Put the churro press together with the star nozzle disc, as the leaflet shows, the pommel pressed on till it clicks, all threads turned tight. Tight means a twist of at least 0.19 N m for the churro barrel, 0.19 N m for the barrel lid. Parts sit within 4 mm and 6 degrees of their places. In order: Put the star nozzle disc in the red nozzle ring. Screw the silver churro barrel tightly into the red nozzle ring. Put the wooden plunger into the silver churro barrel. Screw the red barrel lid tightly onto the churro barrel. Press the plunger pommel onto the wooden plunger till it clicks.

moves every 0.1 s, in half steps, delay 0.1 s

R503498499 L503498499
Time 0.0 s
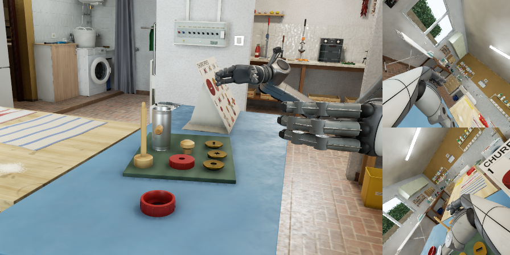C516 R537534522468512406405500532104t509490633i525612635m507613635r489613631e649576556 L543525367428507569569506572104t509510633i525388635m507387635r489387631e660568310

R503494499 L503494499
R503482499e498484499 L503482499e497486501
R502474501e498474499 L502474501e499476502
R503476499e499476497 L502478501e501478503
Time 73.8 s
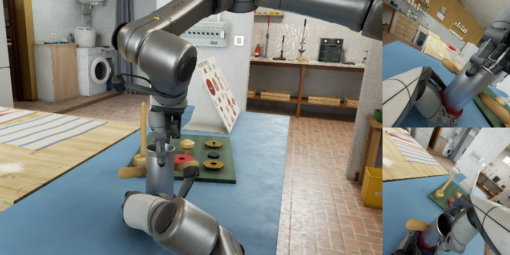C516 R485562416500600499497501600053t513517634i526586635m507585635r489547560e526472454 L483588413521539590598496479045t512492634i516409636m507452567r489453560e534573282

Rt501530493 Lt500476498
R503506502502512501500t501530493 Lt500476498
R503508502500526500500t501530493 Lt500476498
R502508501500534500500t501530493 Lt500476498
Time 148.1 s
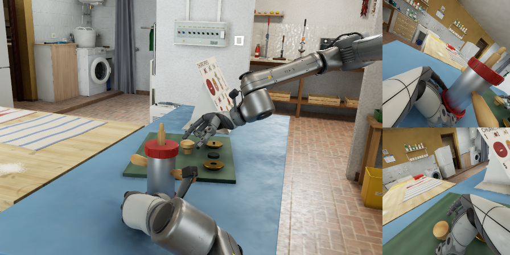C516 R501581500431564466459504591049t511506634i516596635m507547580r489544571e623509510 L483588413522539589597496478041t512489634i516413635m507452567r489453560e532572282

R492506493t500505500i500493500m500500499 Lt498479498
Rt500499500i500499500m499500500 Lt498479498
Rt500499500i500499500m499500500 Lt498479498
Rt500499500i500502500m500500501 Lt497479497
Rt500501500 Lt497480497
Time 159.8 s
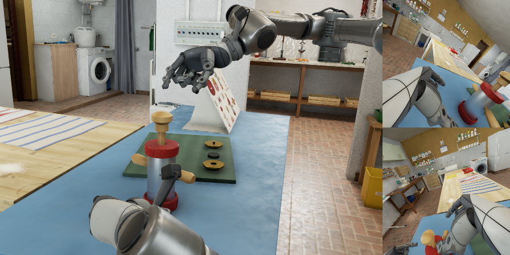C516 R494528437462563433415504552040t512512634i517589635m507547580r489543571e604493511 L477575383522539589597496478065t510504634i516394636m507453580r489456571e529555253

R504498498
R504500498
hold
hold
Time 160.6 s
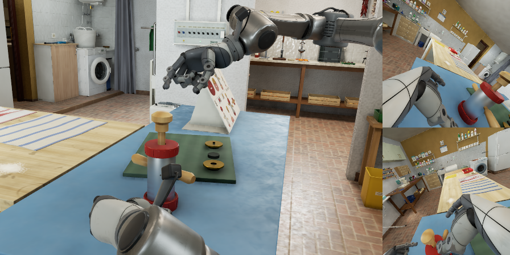C516 R494529437462563433415504552040t512512634i517589635m507547580r489543571e604493511 L477575383522539589597496478065t510504634i516394636m507453580r489456571e529555253

hold
hold
hold
hold
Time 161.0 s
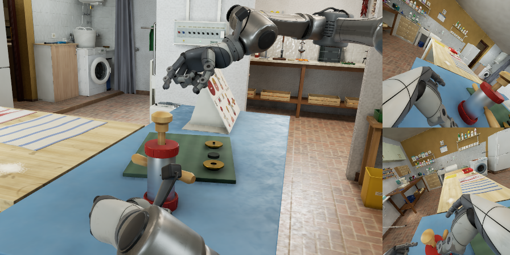C516 R494529437462563433415504552040t512512634i517589635m507547580r489543571e604493511 L477575383522539589597496478065t510504634i516394636m507453580r489456571e529555253

done
